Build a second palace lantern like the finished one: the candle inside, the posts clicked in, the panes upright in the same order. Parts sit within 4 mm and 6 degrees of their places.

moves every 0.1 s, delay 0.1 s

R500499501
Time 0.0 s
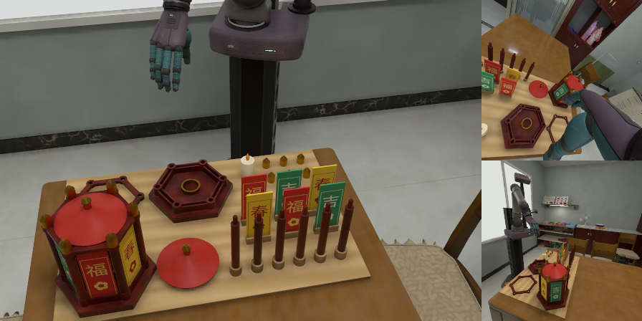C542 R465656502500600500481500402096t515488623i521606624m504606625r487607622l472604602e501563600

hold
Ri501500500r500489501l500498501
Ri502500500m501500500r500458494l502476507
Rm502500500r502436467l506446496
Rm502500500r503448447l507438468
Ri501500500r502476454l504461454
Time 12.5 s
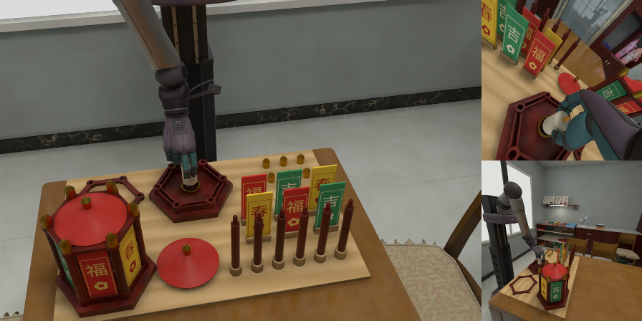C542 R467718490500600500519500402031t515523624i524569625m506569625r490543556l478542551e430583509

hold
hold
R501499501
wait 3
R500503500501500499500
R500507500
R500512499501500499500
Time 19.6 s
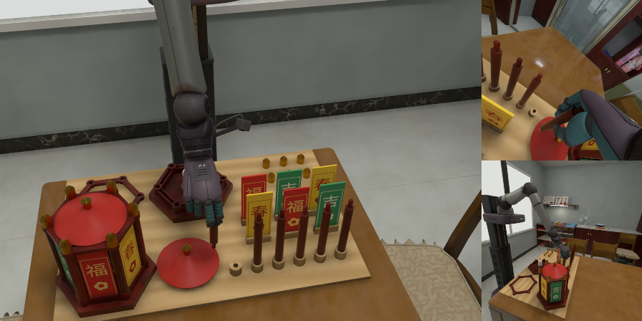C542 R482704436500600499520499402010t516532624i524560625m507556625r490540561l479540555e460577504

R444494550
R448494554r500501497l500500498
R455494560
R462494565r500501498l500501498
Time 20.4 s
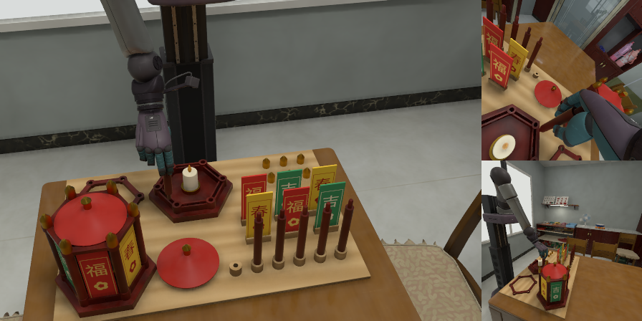C542 R455700473500600499520499402010t516532624i524560625m507555625r490541557l478542552e419568518

R496495576r500501499l500500499
R497496574
R498502561e477510515
R498508545
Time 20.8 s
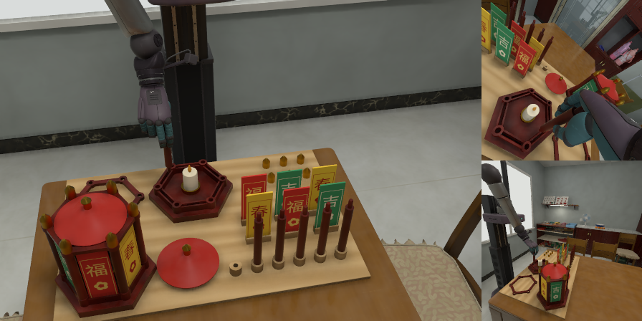C542 R453699497500600499520499402010t516532624i524560625m507555625r490542556l478542551e410567525

R499509526
hold
R500502506
hold
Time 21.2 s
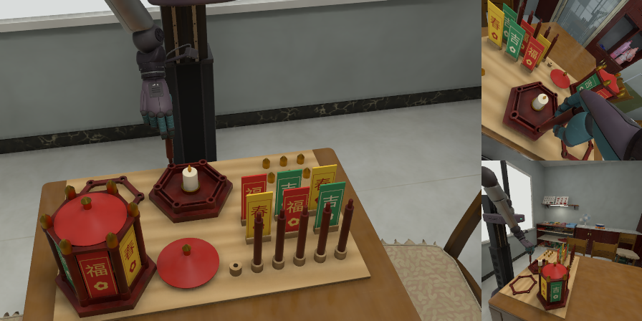C542 R453702505500600499520499402010t516532624i524560625m507555625r490542556l478542551e405571528

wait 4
R501499500
R501500501
hold
R501500501
hold
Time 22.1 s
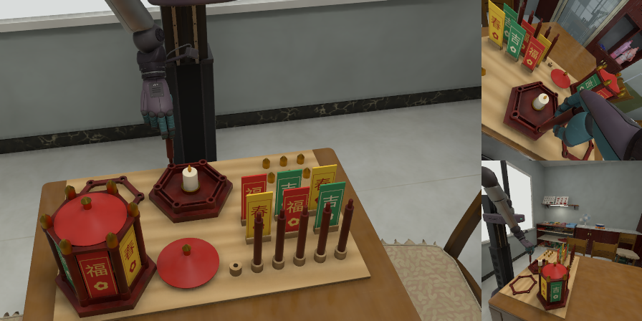C542 R453702506500600500520500402010t516532624i524560625m507555625r490542556l478542551e405572528

hold
R501500499
R501501498
R501503498
R500504499
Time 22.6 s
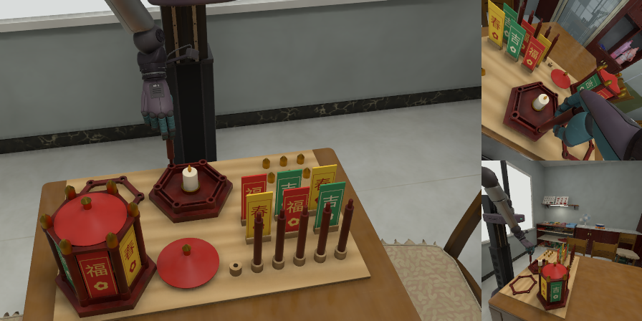C542 R453702505500600500520500402010t516532624i524560625m507555625r490542556l478542551e405572527

R500506501
R500509502
R499510503
R498510503
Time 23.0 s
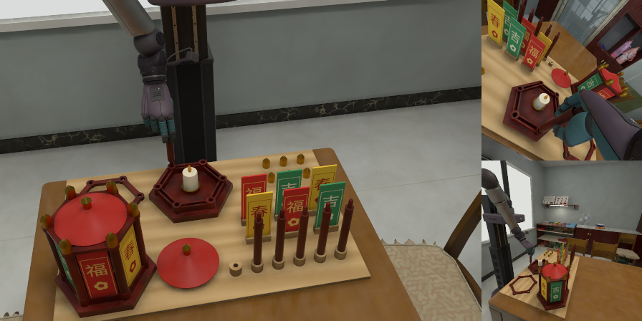C542 R453704505500600500520500402010t516532624i524560625m507555625r490542556l478542551e405574526

hold
hold
R499501502
hold
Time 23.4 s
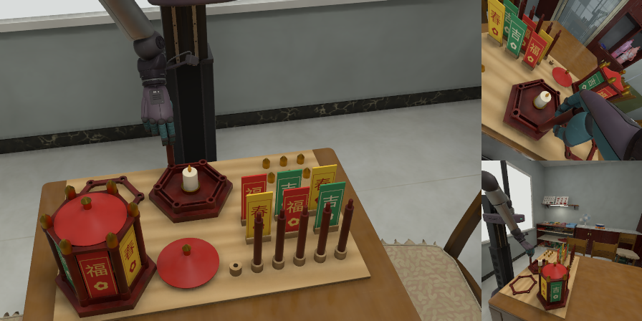C542 R453707505500600500520500402010t516532624i524560625m507555625r490542556l478542551e404577526

hold
hold
R500505501t501510498m499495498r500501500
R500512501t501508498i499495498
R500517501t501507499m500496499
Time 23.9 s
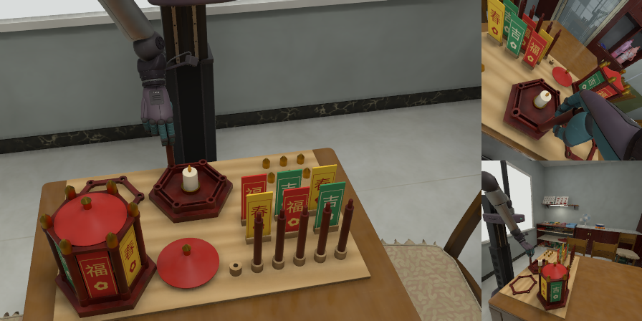C542 R452707505500600500520500402011t516532624i524560625m506555625r490543556l478542551e404577526

R500519501i499496499m500497499r500500501l501500501
R500520501t501506499m500498499
R501521502i499497499m500501500r500499502l501499502
R501520502t500507498m500499499
